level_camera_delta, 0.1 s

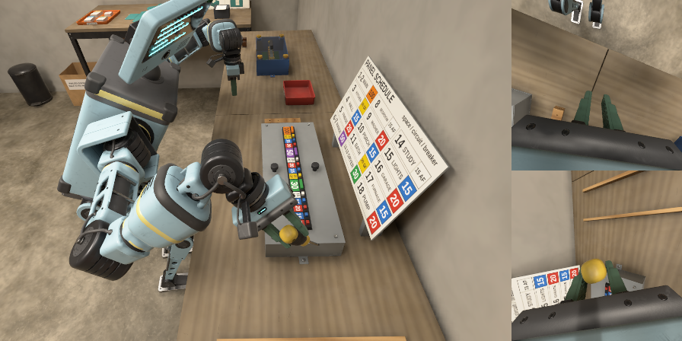R 62 485 336, 60 79 -11, -79 56 -24, 32. L -105 591 1127, -1 100 0, -13 0 99, 20. Base. Camera 1565, -2 68 73, 100 2 0

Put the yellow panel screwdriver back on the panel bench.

R448531471534530488490 L500500500 B500500500
